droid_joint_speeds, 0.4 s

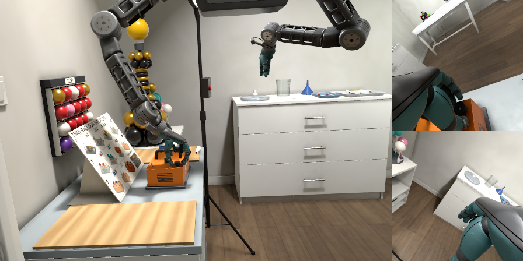R joints 5 43 -47 134 0 -83 61, 371 -139 394, 0 0 -100, 100 -1 0, 96, tips 15 -12 123, 21 106 124, 4 106 125, -13 107 122. L joints -28 57 -78 85 -120 -24 121, -114 264 105, -1 1 -100, -32 95 1, 31, tips 15 -24 124, 24 -70 125, 6 -69 125, -10 -41 64. Torso joints 645. Base. Camera -1239 100 476, 97 7 -22, 6 -100 -6

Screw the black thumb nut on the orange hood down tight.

[0.00, 0.00, 0.00, 0.00, 0.00, 0.00, 0.00, 0.00, 0.000, 0.000, 0.000, 0.000, 0.000, 0.000, 0.000, 0.000, 0.000, 0.000, 0.000, 0.000, -0.53, -0.43, 0.44, -0.21, 0.90, -1.00, 0.52, 0.68, 0.000, 0.000, 0.000, 0.000, 0.000, 0.000, 0.000, 0.000, 0.000, 0.000, 0.000, 0.002, 0.001, 0.000, 0.000, 0.000]
